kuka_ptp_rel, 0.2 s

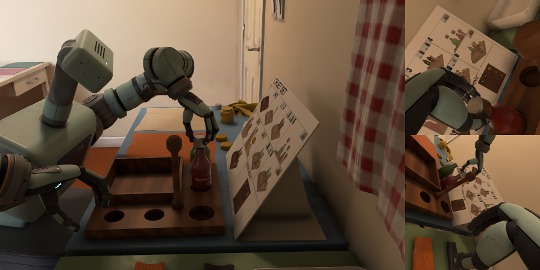R joints 137 142 -80 126 159 -75 -21, 417 -355 172, 38 14 -91, 52 79 34, 40, tips 13 13 104, 18 66 105, 4 65 105. L joints 136 50 -68 106 118 -109 108, 540 -14 161, 0 0 -100, -97 26 0, 24, tips 13 -20 105, 18 -56 105, 3 -56 105. Torso joints 45. Base. Camera 671 -783 482, -15 92 -37, 99 15 -2

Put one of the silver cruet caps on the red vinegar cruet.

R: GRIP(39.8)
L: PTP_REL {A1 -0.55, A2 0.08, A3 -0.13, A4 0.56, A5 -0.68, A6 0.36, A7 0.16}
L: GRIP(9.2)
